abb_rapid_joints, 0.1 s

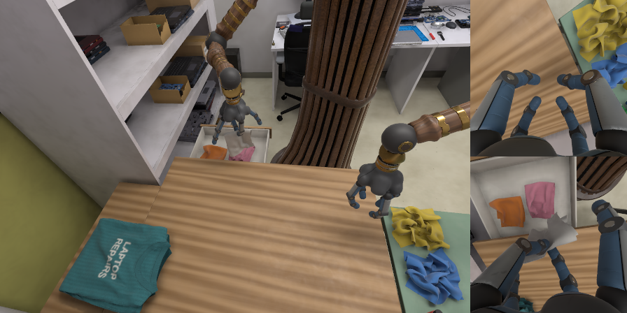R joints 52 46 -102 114 46 -101 -10, 514 -117 953, -3 -3 -100, 28 96 -4, 0, tips 0 -11 179, 116 0 177, 0 9 180, -121 0 176. L joints 90 78 -128 120 49 -63 6, 445 478 927, 12 7 -99, -76 64 -5, 55, tips 0 37 179, 37 0 179, 0 -37 179, -37 0 179. Torso joints 544. Base. Camera 1010 542 1699, -38 -55 -74, -74 66 -11
T_ROB_R: MoveAbsJ [51.8,46.1,-101.7,113.8,46.1,-100.8,-10.3], vmax, fine, tool0;
T_ROB_R: g_MoveTo 0.0;
T_ROB_R: Set_thumb [0.0,-10.7,178.8];
T_ROB_R: Set_index [115.5,0.1,177.1];
T_ROB_R: Set_middle [0.2,8.6,179.5];
T_ROB_R: Set_ring [-120.6,-0.1,175.5];
T_ROB_L: MoveAbsJ [90.1,77.9,-128.5,120.1,48.8,-62.8,5.5], vmax, fine, tool0;
T_ROB_L: g_MoveTo 54.9;
T_ROB_L: Set_thumb [0.0,37.3,178.6];
T_ROB_L: Set_index [36.8,0.2,178.8];
T_ROB_L: Set_middle [-0.1,-37.2,178.8];
T_ROB_L: Set_ring [-36.9,-0.1,179.1];
Set_torso [543.7];
Set_base [0.0,0.0,0.0];

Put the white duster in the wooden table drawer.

T_ROB_R: MoveAbsJ [56.4,46.5,-103.3,114.6,46.2,-101.2,-10.2], vmax, fine, tool0;
T_ROB_R: Set_thumb [0.0,18.1,158.4];
T_ROB_R: Set_index [115.9,0.1,177.1];
T_ROB_R: Set_middle [-0.2,-33.6,144.9];
T_ROB_R: Set_ring [-120.4,-0.1,175.7];
T_ROB_L: g_MoveTo 55.0;
T_ROB_L: Set_index [36.7,0.1,178.8];
T_ROB_L: Set_middle [-0.2,-37.2,178.8];
T_ROB_L: Set_ring [-36.8,-0.1,179.2];
